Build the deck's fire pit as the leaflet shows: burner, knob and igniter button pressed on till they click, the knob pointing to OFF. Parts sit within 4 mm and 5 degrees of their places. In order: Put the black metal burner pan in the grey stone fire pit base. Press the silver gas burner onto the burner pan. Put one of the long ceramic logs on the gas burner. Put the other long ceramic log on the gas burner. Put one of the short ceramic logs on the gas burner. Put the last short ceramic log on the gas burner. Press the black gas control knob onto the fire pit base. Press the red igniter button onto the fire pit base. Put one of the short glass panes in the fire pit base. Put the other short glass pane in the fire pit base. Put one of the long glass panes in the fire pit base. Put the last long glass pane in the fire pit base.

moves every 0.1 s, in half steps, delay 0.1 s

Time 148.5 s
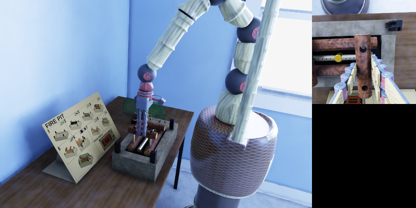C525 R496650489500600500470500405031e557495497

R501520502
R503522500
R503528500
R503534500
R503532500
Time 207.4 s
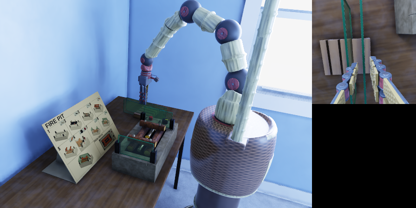C525 R490665607500600499458499409026e543521559

R502542499
R503532498
R502516499
hold
hold
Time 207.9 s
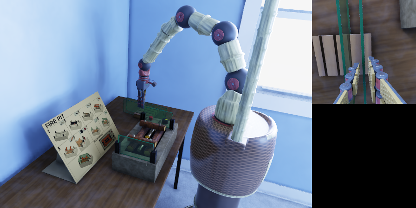C525 R490673608500600499458499409017e541525560

R502500499500500500483
hold
hold
R500502497
hold
hold
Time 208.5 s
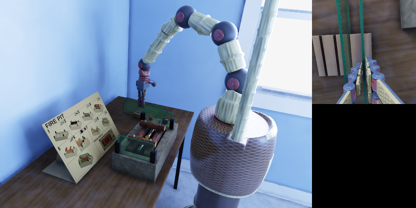C525 R490673608500600499458499409005e541525560

hold
hold
hold
hold
R503478498
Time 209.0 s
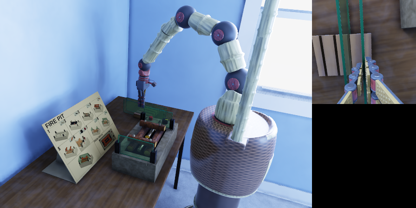C525 R489673608500600499458499409004e541525560

R503454498
R500420497500502500500
R501402494500506500500
R500390490500516500500
R501388484500524500500
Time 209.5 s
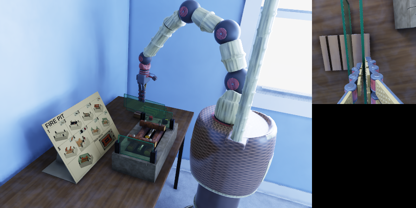C525 R490657607499600500455499411004e547513554

R497390477500532500500
R496396468500538500500
R496402458500540500500
R496408448500538500500
R495418434500538500500
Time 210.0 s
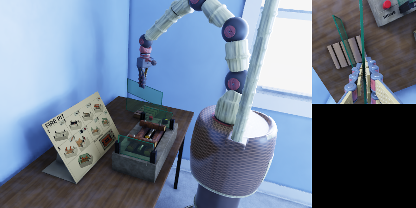C525 R489631600499600500430500429004e556499542

R495426424499540498500
R492438413497540500500
R490452407498538501500
R490468400498538501500
R490478397498540501500
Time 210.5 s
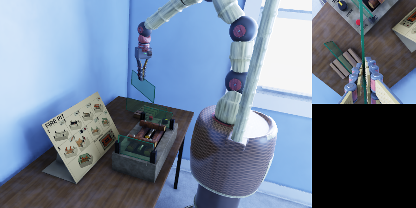C525 R487615579499600501410500457004e564490528

R492488396497540500500
R492494396497538500500
R490498394497538500500
R489500396498538501500
R490500397498538501500
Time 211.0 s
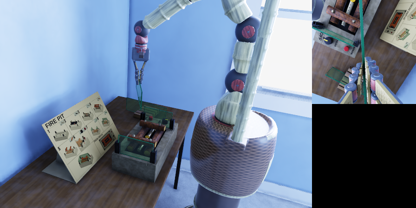C525 R484613552500600501400500491004e567486517

R492500396497538500500
R493502395497538500500
R492508396497536500500
R492530406498530501500
R495556424498520501500
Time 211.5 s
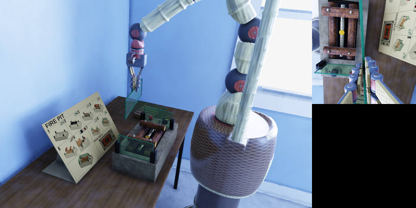C525 R481614525501600502403500524004e567486508

R496574455497510500500
R498574484
R501566502
R505550504
R506528501
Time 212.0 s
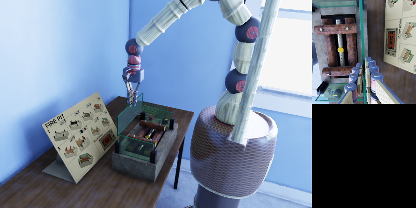C525 R480631517501600501405501531004e558492508

hold
hold
hold
hold
hold
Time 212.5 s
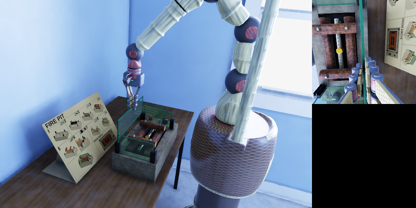C525 R481633517501600501405501530004e557492508

R502498503
hold
hold
hold
R504498499503502500500
R506498498506502501500
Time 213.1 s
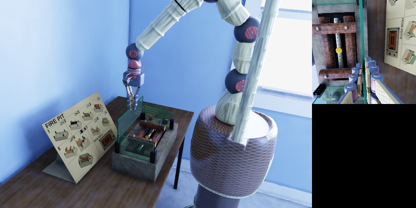C525 R481633517501600501405501531004e557492508

R505502496
R504508499
R501512502500500500500
R501510502
R500506497
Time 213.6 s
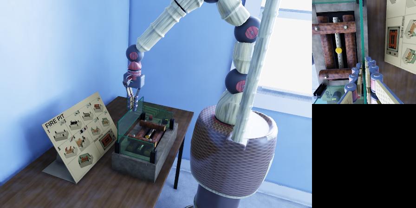C525 R481635517501600504405500531004e556493507

R502502493
R503502498498500501500
R504506502496500501500
R504512505494500502500
R504512505494500502500
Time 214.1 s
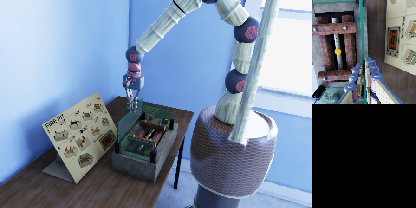C525 R481637517500600502405500531004e555493508

R504508502
hold
hold
R503498500
R503502500
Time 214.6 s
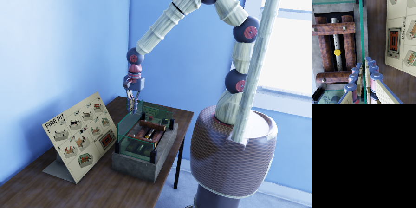C525 R481638517500600501405500531004e555494508

R504516502
R504530502
R501542502
R501542502
R504536502
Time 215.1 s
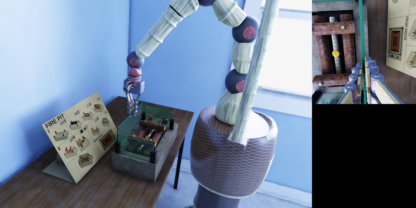C525 R481645517500600500405500531004e550497509

R504526502
R503514500
R503510500
hold
hold
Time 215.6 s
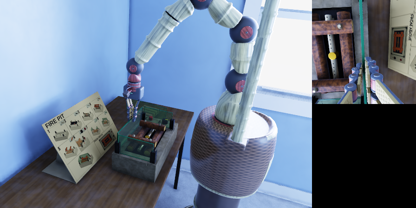C525 R481650517500600501405500531004e547500509

hold
R503504500500500500512
hold
hold
hold
hold
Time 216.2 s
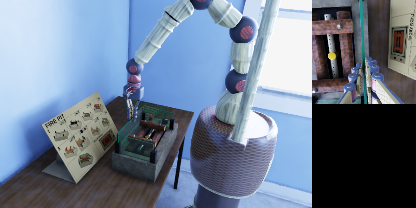C525 R481651517500600501405500531013e547500509

R504500502
hold
hold
hold
R503478500
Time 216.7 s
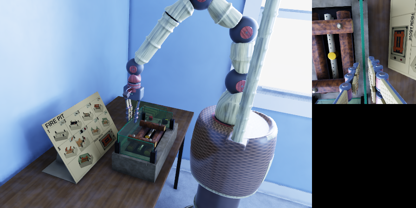C525 R481651517500600501405500531018e547500509

R505454504
R511432522498496501500
R523430543500490500500
R532454569500478500500
R540484585500466500500
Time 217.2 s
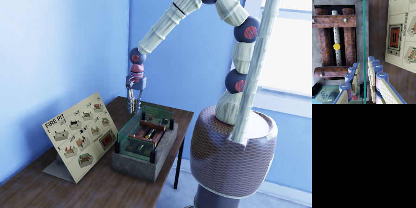C525 R484637525499600500403499524018e558492511

R542504591499460498500
R539506588502460499503
R540506585502460499500
R541504584503460500504
R542504586503458500500
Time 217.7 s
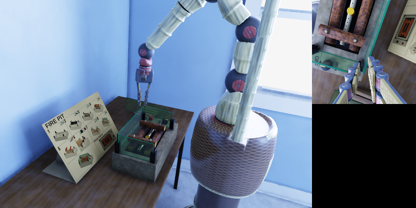C525 R494637548499600499401499489018e562492520

R542506586503458500505
R540506585502460499500
R538506587502460499507
R538506587502460499500
R540506585503458500500
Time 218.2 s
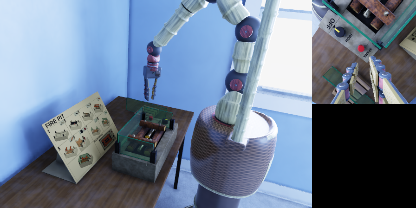C525 R504638569500600498411499455025e564493529

R541508584504458499500
R541510584503460498500
R538516584502460499500
R537524582502460499500
R536538578502460499500
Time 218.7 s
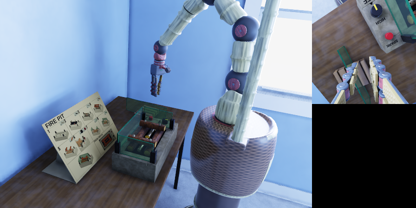C525 R513641591500600499433499426025e565497541

R533552570503460500500
R528572557503464500500
R521584542503470500500
R511578524502480499500
R504560509502490499500
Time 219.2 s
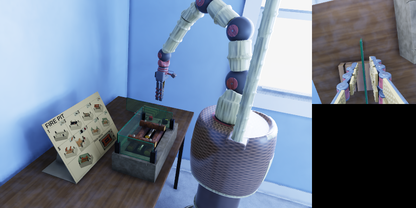C525 R519658605500600498457498410025e561507555

R500534500
hold
R502500496503500500500
hold
hold
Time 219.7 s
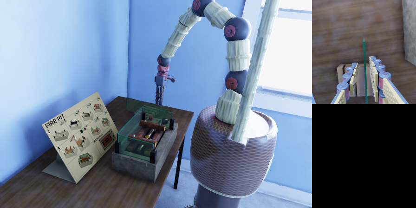C525 R519662605500600499458500409025e560509556

hold
hold
R499502496
hold
R499502496
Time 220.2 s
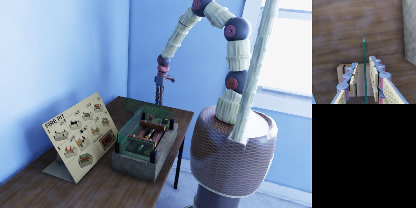C525 R519663605501600499458500409025e559510556

hold
hold
hold
R482502506
R462502516
R444502525
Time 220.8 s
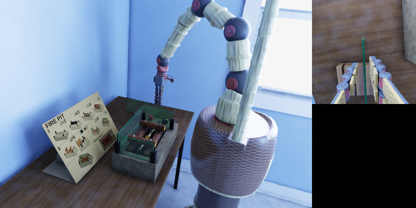C525 R515663606500600499458500409025e557511557

R436502528
R435502529501500502500
R433504528
R436506528
R442514526501500502492
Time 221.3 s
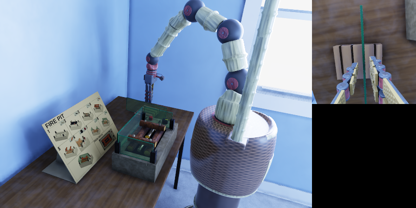C525 R498664614501600500458500409025e548519561

R464528515
R487542502
R502542499
R503532498
R503516498
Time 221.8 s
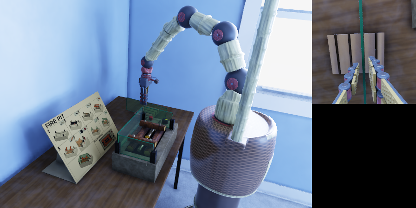C525 R494672616500600500458500409017e544526564

hold
hold
R500502497500500500483
hold
hold
R502500499
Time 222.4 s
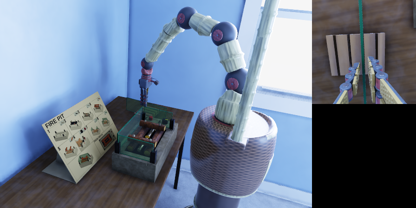C525 R493673616500600500458500409017e543526565

hold
hold
hold
hold
hold
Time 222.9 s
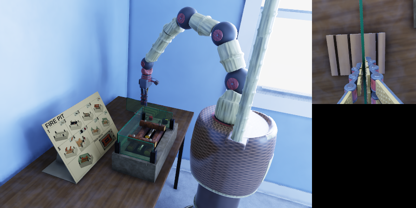C525 R494673616500600500458500409005e544526565

hold
hold
hold
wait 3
R503498498
hold
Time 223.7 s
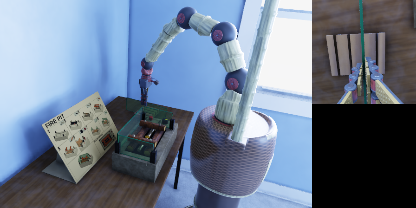C525 R494673616500600500458500409004e544526565

hold
R500498497
R500494497
R500476497
R500452497
R500424497
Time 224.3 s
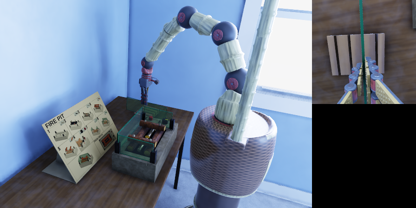C525 R494669616500600500458500409004e545523563

R504406492500504500500
R504392485500512500500
R506388475500520500500
R509392463500528500500
R514398449500534500500
